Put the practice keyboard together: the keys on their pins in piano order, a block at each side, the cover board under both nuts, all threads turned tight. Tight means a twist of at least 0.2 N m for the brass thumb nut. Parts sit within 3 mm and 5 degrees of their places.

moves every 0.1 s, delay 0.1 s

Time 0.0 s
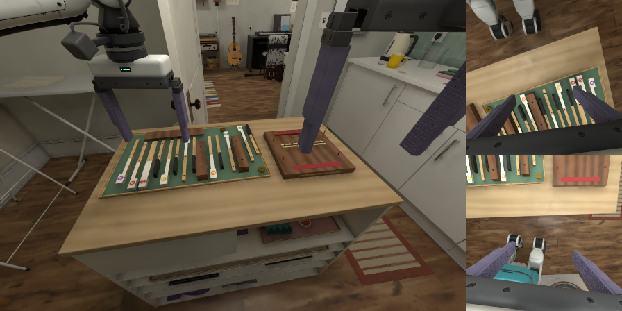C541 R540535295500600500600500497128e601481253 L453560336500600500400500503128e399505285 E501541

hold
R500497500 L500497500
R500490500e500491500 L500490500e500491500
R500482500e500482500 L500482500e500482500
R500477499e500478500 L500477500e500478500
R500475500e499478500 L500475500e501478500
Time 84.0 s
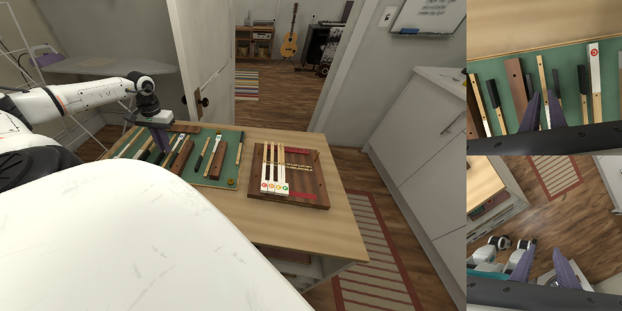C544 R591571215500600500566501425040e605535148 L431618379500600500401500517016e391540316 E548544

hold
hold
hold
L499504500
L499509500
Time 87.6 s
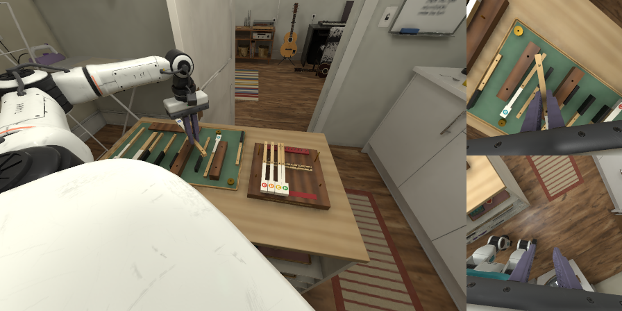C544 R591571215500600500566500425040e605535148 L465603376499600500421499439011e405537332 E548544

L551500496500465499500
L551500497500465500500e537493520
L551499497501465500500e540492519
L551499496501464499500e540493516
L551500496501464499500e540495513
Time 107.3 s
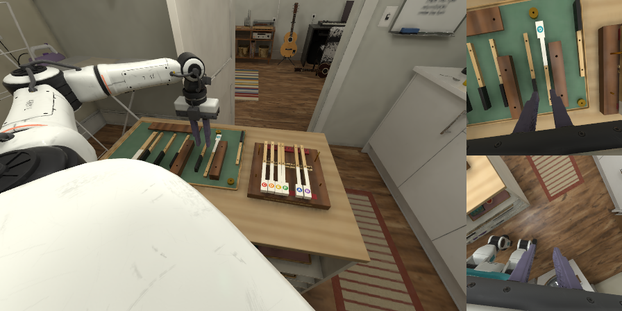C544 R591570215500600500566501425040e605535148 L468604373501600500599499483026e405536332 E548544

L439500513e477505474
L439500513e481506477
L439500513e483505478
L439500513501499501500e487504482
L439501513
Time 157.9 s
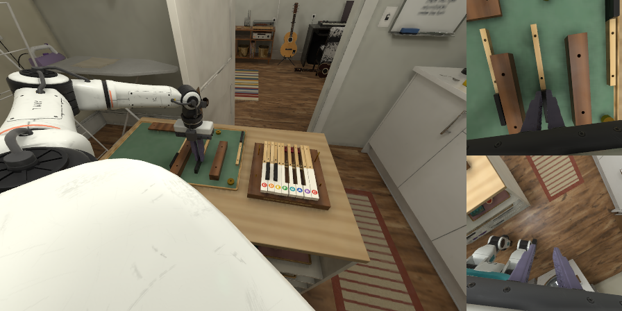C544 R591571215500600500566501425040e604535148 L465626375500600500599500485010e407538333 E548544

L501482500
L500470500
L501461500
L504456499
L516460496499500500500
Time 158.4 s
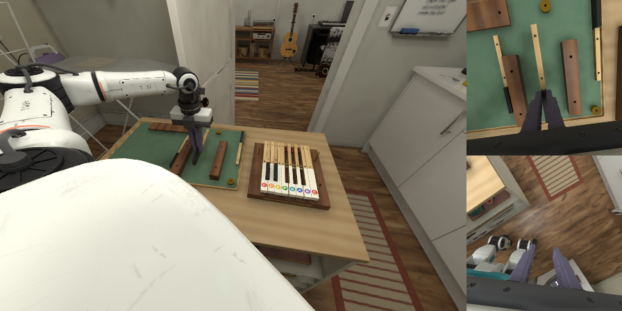C544 R591571215500600500566501425040e605535148 L466611375500600501599500485010e405536331 E548544

L535472492
L551485489
L559494488500501500500
L561499487e543501524
L561501486500501500500e546499521
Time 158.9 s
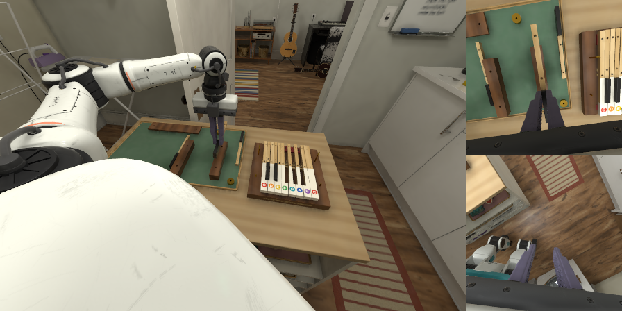C544 R591571215500600500566500425040e604535148 L489600369500600500599500484010e417538340 E548544

L561500486e549500518
L561500487500501499500e550501514
L561500487
L561500486501501499500
L561500486
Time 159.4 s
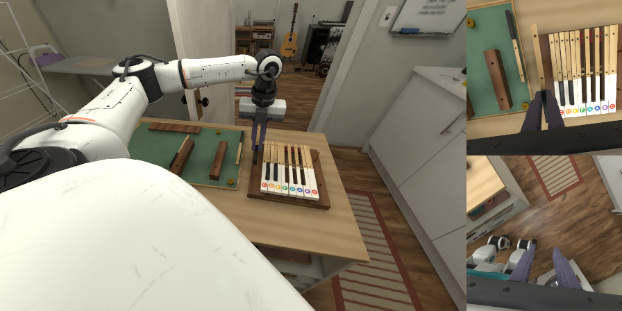C544 R591570215500600500566500425040e605535148 L526600361499600499598500483010e453538349 E548544

L561499487501501499500
L557503487
L550512489
L535520493500501499500
L516524497
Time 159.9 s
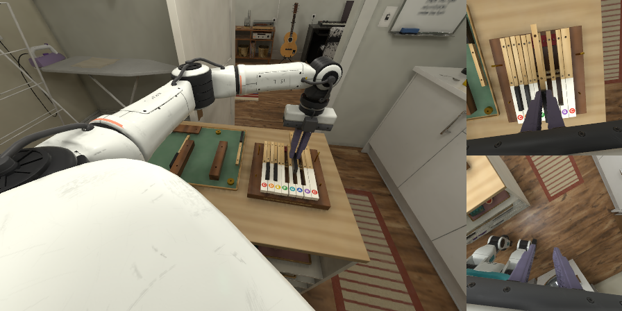C544 R591570215500600500566500425040e604535148 L553603354499600500598501482010e477539346 E548544

L503522500
L499514501
L499507501
L500503500
hold
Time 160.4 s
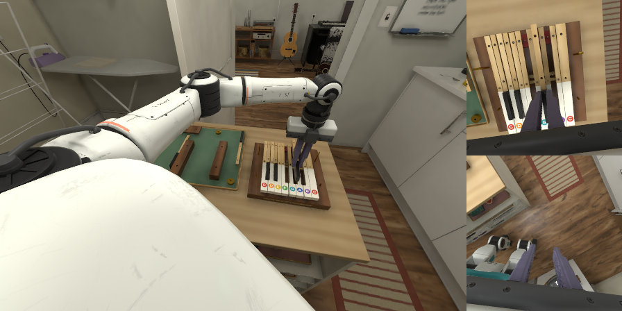C544 R591570215500600500566501425040e604535148 L555612354500600500598500481010e481543344 E548544

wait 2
L500501501500499500500
L500503501
L500505500
L500505500
L500505500
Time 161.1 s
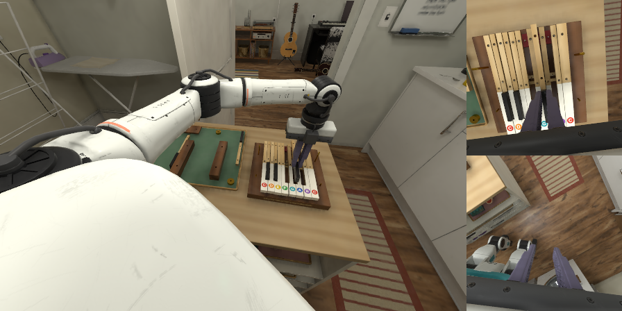C544 R591570215500600500566501425040e604535148 L556613354500600500598500482010e481544344 E548544

L500505500
L500505500
L500505500
L500505500
L500505500
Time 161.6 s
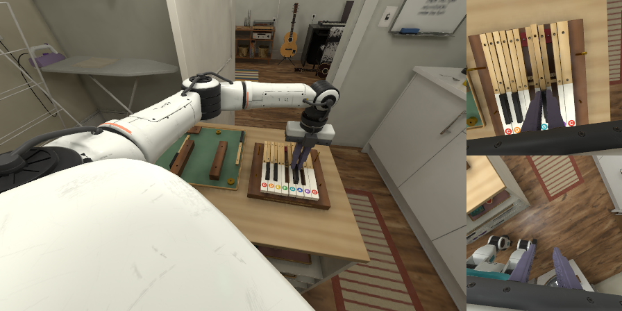C544 R591570215500600500566501425040e604535148 L556616354500600499598500482010e481545344 E548544

L500505500
L500504500
hold
hold
hold
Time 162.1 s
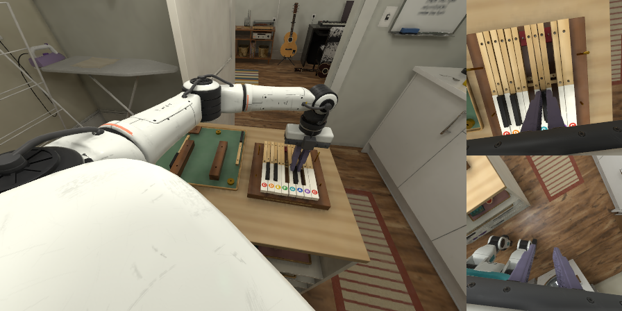C544 R591570215500600500566501425040e604535148 L556618354500600500598500482010e481546344 E548544

L500500500500500500510
L500500500500500500505
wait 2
L500497500
L500492500
L499482502
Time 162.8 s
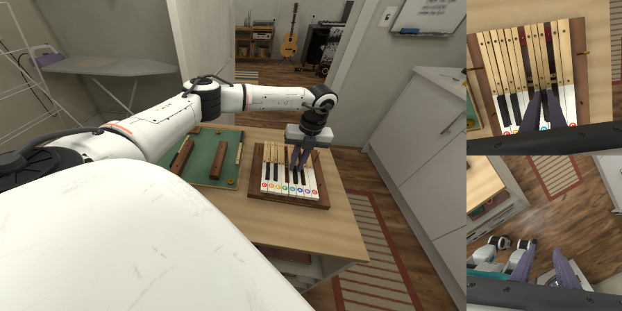C544 R591570215500600500566501425040e604535148 L556617354500600500598500482015e481545344 E548544

L497470504
L488469512
L476479525500499500500
L468491535
L465497539
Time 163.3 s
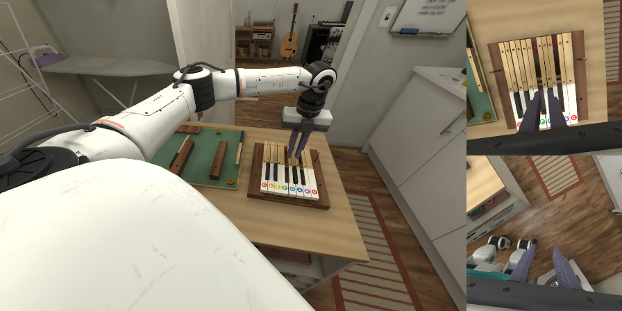C544 R591571215500600500566501425040e604535148 L550605360501600500598499482015e476540346 E548544

L464499539
L464500539500499500500
L464501539
L464501540
L464500540501499501500
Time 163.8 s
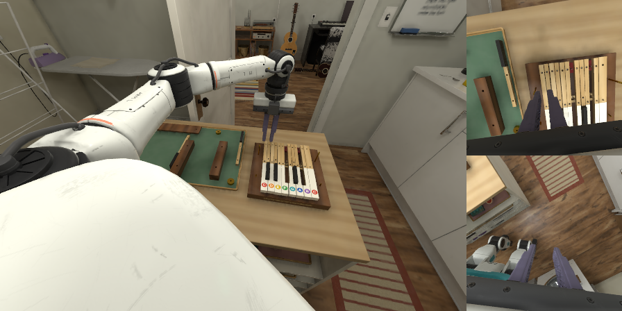C544 R591570215500600500566501425040e604535148 L530604382501600499599499484015e463540349 E548544

L464500539
L467506536
L471516532
L479523524
L489526513
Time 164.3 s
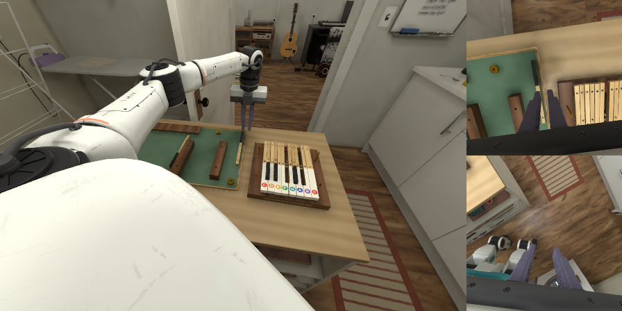C544 R591570215500600500566501425040e604535148 L512608403500600500599500484015e459540349 E548544

L496523505
L499515501
L500507500
L500503500
L500501500500499500500
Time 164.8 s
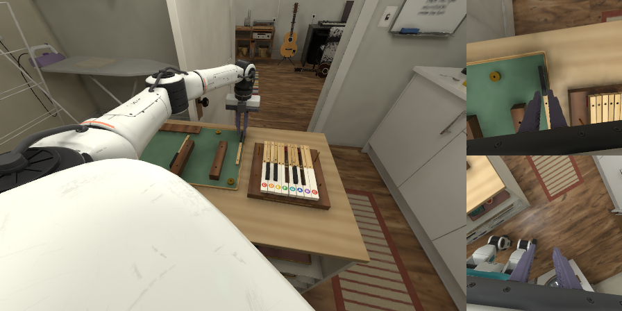C544 R591570215500600500566501425040e604535148 L509617406500600500599500484015e460544349 E548544

hold
hold
L500503500
L500508500
L501512500
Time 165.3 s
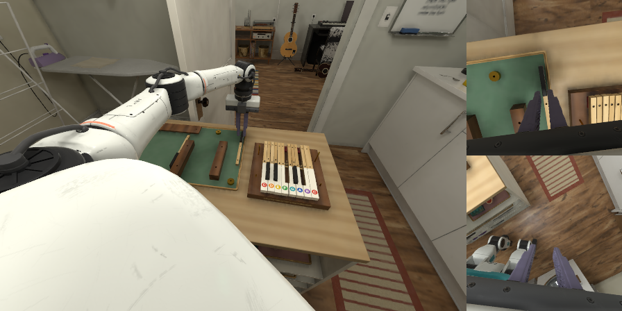C544 R591570215500600500566501425040e604535148 L509618406500600500599500485015e460545349 E548544

L501514500
L500513500
L500510500
L500506500
L500505500
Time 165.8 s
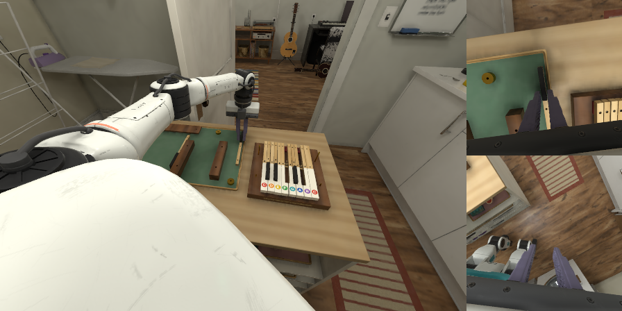C544 R591570215500600500566501425040e604535148 L509625406500600500599500485015e462547348 E548544

hold
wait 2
L500500500500500500485
hold
L500500500
hold
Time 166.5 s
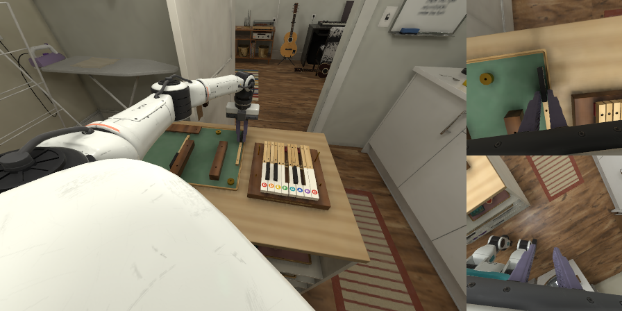C544 R591570215500600500566501425040e604535148 L509626406500600500599500485015e462548348 E548544

hold
hold
L500497500
L500491500
L500481500
L500469500
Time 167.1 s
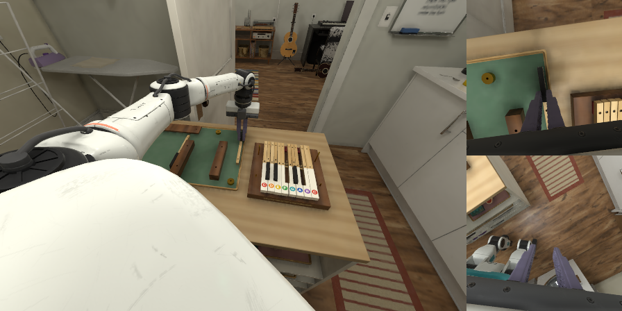C544 R591570215500600500566501425040e604535148 L509623406500600500599500485010e462547348 E548544

L501459499500501500500
L501454498500503500500
L506460494499511500500
L514474487499522500500e502485501
L519487481500530500500
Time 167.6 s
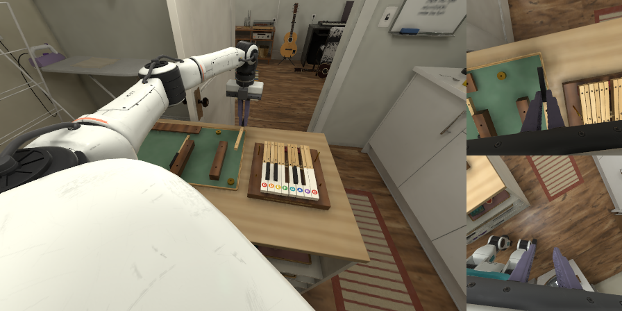C544 R591570215500600500566501425040e605535148 L512601403500600500595500467010e459537349 E548544

L520495480500534500500
L520499480499535500500
L521500480499535500500
L521500480500534500500
L520500480500534500500
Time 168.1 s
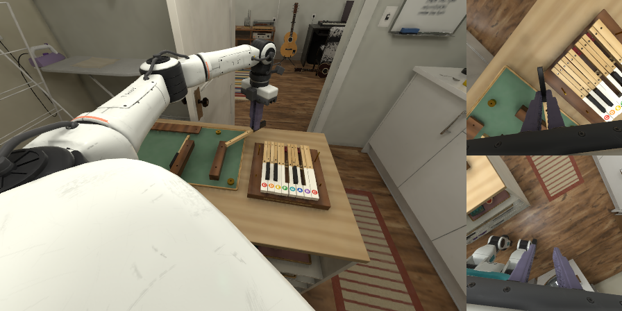C544 R591571215500600500566501425040e604535148 L523600392500600500554500416010e461536349 E548544

L520500480499535500500
L521500480499535500500
L521500480500534500500
L520500479500534500500
L520500480499535500500
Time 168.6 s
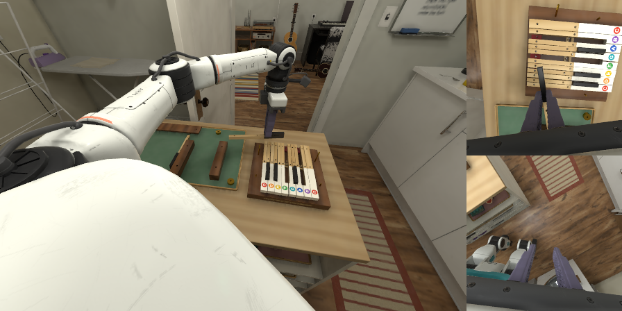C544 R591571215500600500566501425040e604535148 L533600382500600500497500400010e465537349 E548544

L520500480499535500500
L520500480500534500500
L520500480500534500500
L520500480500535500500
L521500480500535500500
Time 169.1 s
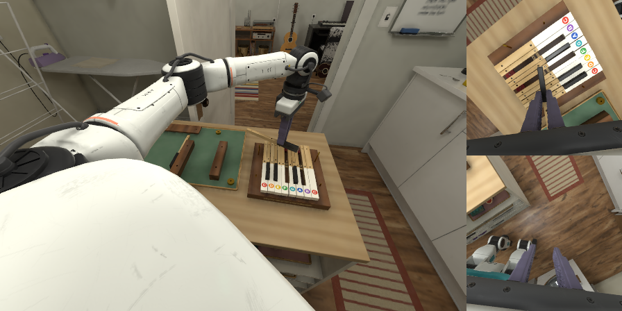C544 R591571215500600500566501425040e604535148 L545600371500600500435500424010e473537347 E548544

L521500480500535500500
L520499480500534500500
L520499480500534500500
L520500480500535500500
L519504481500533500500
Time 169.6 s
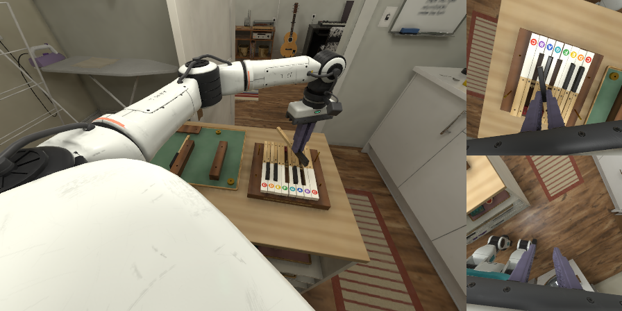C544 R591571215500600500566500425040e604535148 L556600359500600500402500481010e482537344 E548544

L517511484500528500500
L512519489500519500500
L506524495500509499500
L501522498500503499500
L499515500
